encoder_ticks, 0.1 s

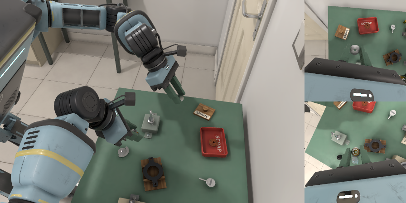R joints 117 36 -84 124 -120 74 56, 503 -53 109, 47 32 -82, 56 -83 0, 28. L joints 104 30 -66 104 51 -85 -131, 616 98 112, 55 -15 -82, -28 -96 -1, 28. Torso joints 344. Base. Camera 609 -444 662, -10 68 -73, 99 13 -1
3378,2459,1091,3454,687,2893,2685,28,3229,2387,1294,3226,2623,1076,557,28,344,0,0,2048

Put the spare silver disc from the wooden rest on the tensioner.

3378,2458,1091,3454,687,2893,2686,0,3217,2390,1289,3323,2628,1042,597,0,344,0,0,2048
